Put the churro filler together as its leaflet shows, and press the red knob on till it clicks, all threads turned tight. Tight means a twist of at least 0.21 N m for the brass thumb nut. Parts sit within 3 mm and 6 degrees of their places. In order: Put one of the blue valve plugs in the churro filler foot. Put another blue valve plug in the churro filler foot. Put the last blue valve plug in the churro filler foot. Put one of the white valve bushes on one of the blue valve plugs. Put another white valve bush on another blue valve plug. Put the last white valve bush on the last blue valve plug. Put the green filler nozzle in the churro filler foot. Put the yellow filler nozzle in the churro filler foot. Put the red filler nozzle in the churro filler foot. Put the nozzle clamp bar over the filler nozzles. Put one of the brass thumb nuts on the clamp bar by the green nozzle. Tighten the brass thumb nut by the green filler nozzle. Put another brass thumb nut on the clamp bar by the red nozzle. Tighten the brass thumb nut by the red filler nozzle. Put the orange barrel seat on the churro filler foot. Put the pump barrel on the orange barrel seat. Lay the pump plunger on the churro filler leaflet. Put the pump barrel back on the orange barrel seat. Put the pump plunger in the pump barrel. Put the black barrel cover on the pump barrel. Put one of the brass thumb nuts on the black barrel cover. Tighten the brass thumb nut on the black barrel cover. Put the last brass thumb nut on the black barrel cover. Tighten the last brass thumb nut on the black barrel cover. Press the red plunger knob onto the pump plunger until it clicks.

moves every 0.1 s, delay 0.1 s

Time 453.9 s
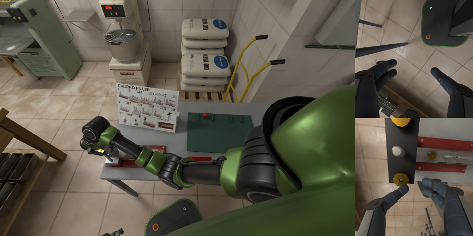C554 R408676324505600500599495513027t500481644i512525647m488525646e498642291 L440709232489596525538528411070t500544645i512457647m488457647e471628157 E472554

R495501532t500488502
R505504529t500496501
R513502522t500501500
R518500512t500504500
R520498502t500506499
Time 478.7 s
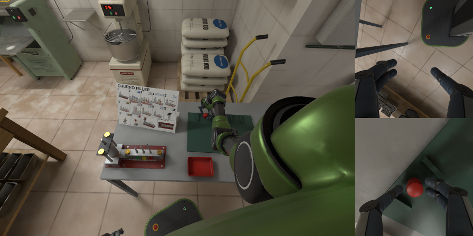C554 R554717414506600494569492428044t500469646i512530647m488530647e551639322 L440709232489596525538527411070t500544645i512457647m488457647e471628156 E472554

Rt500505500i500495500m500495500
Rt500505500i500495500m500495500
Rt500505500i500495500m500495500
Rt500505500i500495500m500495500
Rt500501500i500495500m500499500
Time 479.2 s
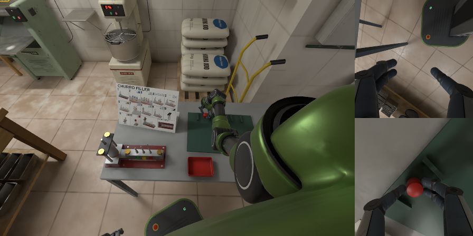C554 R554717414506600494569492428031t500476646i512523647m488524647e551639322 L440709232489596525538527411070t500544645i512457647m488457647e471628156 E472554

Rt500504499i500497499m500497499
Rt500513495i500492497m500491497
Rt500521492i500486495m500485495
Rt500521491i500484494m500483494
Ri500483494
Rt500519493m500482494
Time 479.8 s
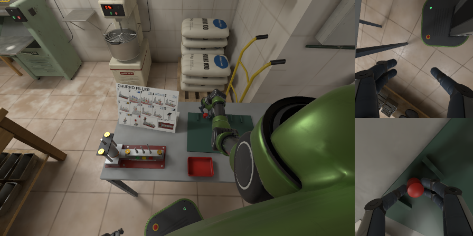C554 R554717414506600494569492428026t500479644i512522646m488523646e551639322 L440709232489596525538527411070t500544645i512457647m488457647e471628156 E472554

Rt500518493
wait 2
R500494499
R498488497
R492481492498498500500
R484477484496496500500
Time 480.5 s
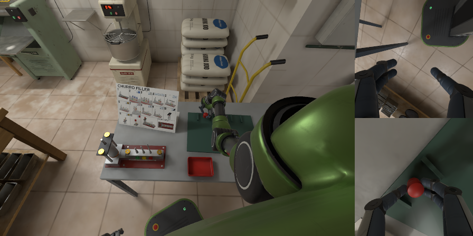C554 R554716414506600494569492428026t500479644i512522646m488523646e551640321 L440709232489596525538527411070t500544645i512457647m488457647e471628156 E472554

R471472473495493500500
R460468463496490500500
R451466454497486500500
R446464449498484499500
R443464447498482499500
